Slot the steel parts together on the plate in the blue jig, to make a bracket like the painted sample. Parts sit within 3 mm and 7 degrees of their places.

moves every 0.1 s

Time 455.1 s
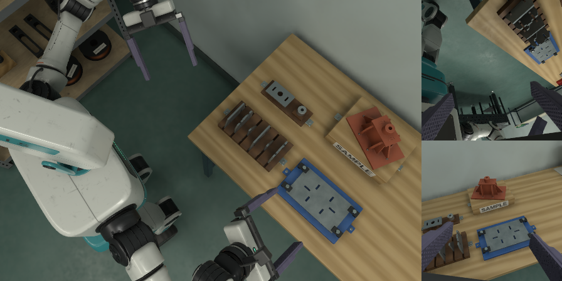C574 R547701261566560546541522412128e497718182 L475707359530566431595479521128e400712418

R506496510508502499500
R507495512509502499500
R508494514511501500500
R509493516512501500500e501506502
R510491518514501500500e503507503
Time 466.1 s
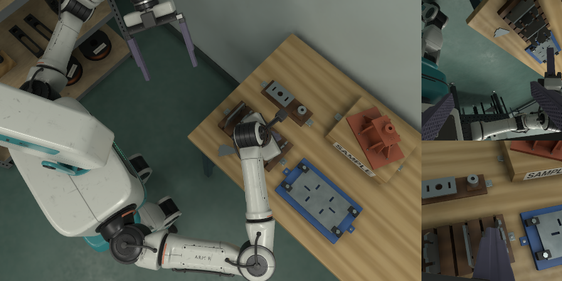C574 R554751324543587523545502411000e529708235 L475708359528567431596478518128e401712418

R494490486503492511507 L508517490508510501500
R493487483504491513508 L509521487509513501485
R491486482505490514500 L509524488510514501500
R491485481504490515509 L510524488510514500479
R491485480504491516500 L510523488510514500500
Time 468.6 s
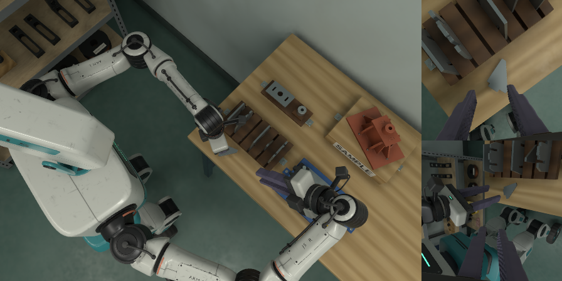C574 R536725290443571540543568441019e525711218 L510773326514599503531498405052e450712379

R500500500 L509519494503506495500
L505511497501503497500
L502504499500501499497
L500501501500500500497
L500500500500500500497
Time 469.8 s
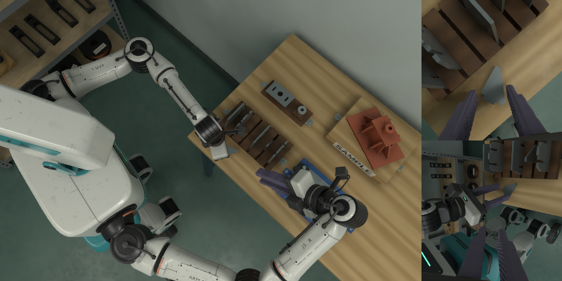C574 R536725290443571540543568441019e525711218 L514783324520598505523500403049e451716377

L503513500499500500500
L502510500
L501507501
hold
L500501500
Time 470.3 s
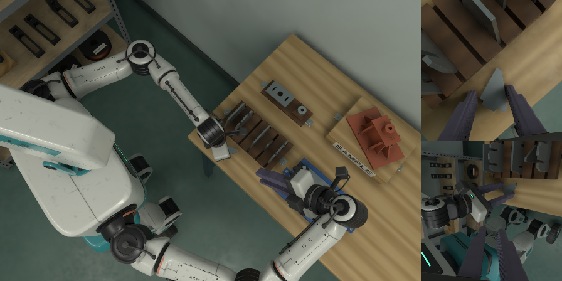C574 R536725290443571540543568441019e525711218 L515787324520598504523500403049e451719377

L500500500500500500460
L500501500500500500460
L500501500500500500460
hold
L500501500500500500490
L500501500500500500490
L500501500500500500490
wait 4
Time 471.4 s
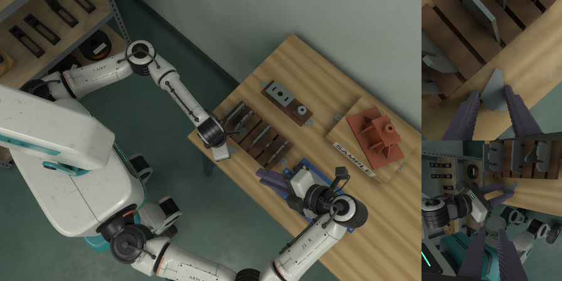C574 R536725290443571540543568441019e525711218 L515788324520598505523500403042e451719377

L500489500499500500500
L500477499497499498500
L499471499492499495500
L498472500487499492500
L498474500485499490500e479501532
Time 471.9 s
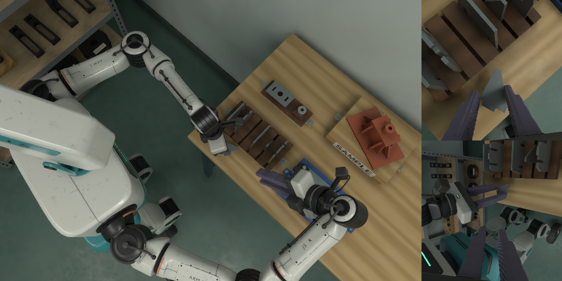C574 R536725290443571541543568441019e525711218 L515776324527596494524487404042e447717385

L497476499485500490500e477503531
L498477498485500490500
L498478499485500490500
L498477500486501489500
R499500502 L497476500486501489500
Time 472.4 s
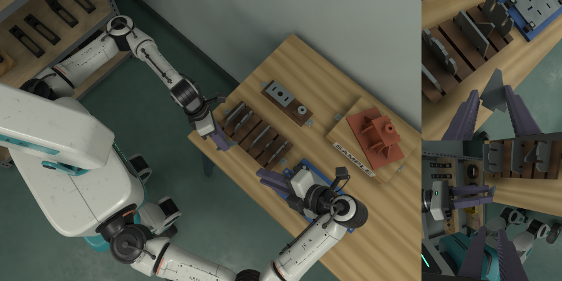C574 R536725290443571541543568441019e525710217 L514765324544585470519459411042e433721400

R495503512 L497475500486501488500
R490506525 L497474500487502488500
R486508537 L497473501489502489500
R483510545 L497474501491501491500
R480514547 L499482500494501494500
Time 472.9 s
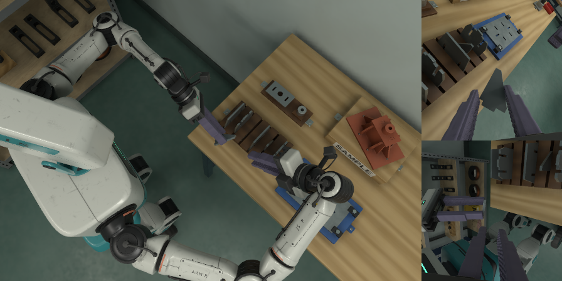C574 R530729305443572540543568441019e527712224 L512749324560562450504435424042e420728409

R479517544 L500490499
R482517532 L500496499
R486515519 L500498500
R492509508
R497504503
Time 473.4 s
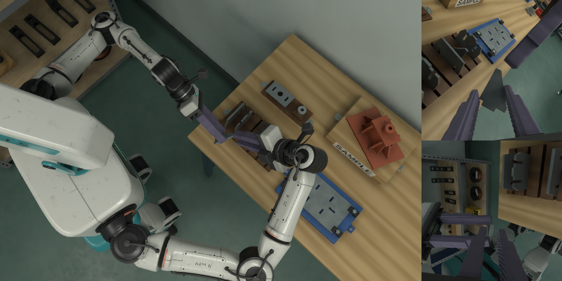C574 R522737321443572540543568441019e529715231 L512746324561560448502433425042e420728409

hold
hold
hold
R495505503
R490511507e500502497
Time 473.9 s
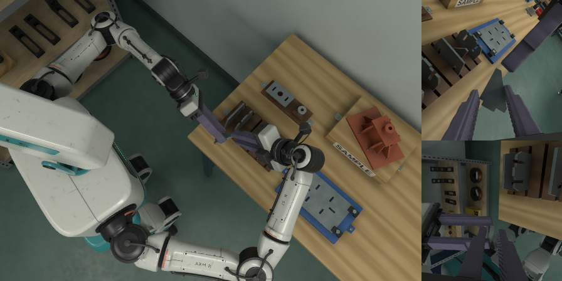C574 R520739322443571540543568441019e529715230 L512746324561560448502433425042e420728409

R488515509 Le499498501
R487516509
R488515508
R491512506
R495506504
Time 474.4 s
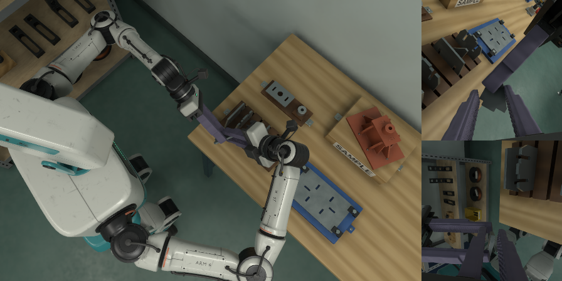C574 R514746326443571540543568441019e529718230 L512746324561560448502433425042e420728409

R498502501
hold
R500500500500501500481
hold
hold
